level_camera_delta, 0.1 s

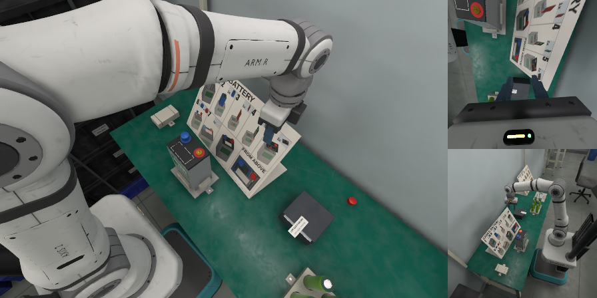R 121 428 306, 0 100 0, 59 0 80, 40. Base. Camera 1537, 0 86 51, 100 0 0

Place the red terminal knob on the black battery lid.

R560502486500474500500 B500500500
